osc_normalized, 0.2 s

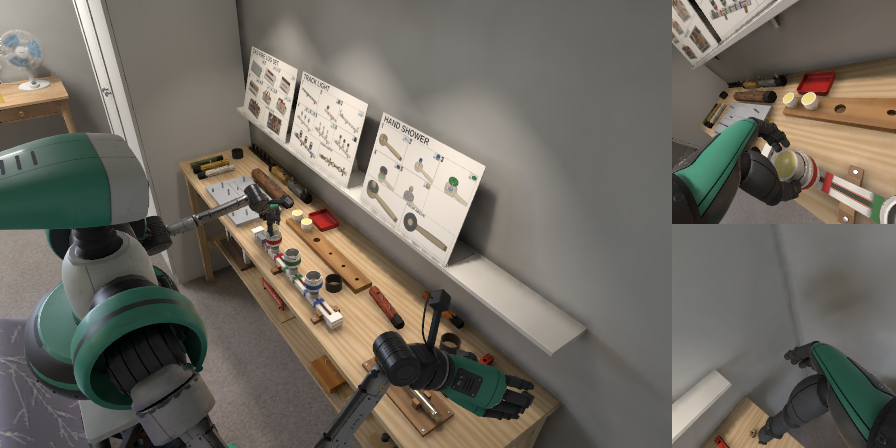R 500 -499 449, 73 25 -64, 34 -94 1, 96, tips 15 -12 123, 21 106 124, 4 106 125, -13 107 122, -28 104 102. L 545 470 144, 2 -1 -100, -64 -77 -1, 50, tips 15 -15 125, 24 -79 125, 6 -79 125, -10 -41 64, -22 -40 58. Base. Camera 9 -760 1096, 45 68 -58, 84 -54 1

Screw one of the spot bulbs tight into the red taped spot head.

[0.000, 0.000, 0.000, 0.000, 0.000, 0.000, -1.00, 0.000, 0.000, 0.000, 0.000, 0.000, 0.000, 0.000, 0.000, 0.000, 0.000, 0.000, 0.000, 0.000, 0.000, 0.000, 0.001, 0.002, 0.003, -0.009, -0.001, 0.576, -0.04, 0.000, 0.000, 0.000, 0.000, 0.000, 0.000, 0.000, 0.000, 0.000, 0.000, 0.001, 0.006, 0.000, 0.000, 0.000, 0.000, 0.000, 0.000]
